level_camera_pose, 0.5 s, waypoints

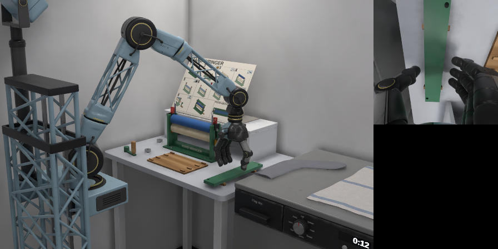R 198 689 1942, 1 100 0, -71 0 70, 72, tips 0 -50 176, 30 45 178, 0 45 178, -30 46 178. Camera 754, 0 26 96, 100 0 0
R549672735501600500429500570072t500500500i500500500m500500500r500500500

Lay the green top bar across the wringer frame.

R550677734501600500429500570072t500501500i500501500m500501500r500501500
